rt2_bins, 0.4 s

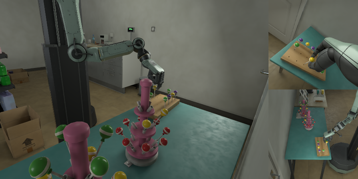R 352 386 120, 0 2 -100, 96 27 0, 10, tips 20 34 148, 21 74 150, 8 53 84, -13 49 75. Base. Camera 993 -219 418, -77 54 -35, 57 82 3

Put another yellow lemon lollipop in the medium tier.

0 158 96 172 159 127 144 255 128 128 128 128 128 128 128 128 125 128 129 126 128 128 128
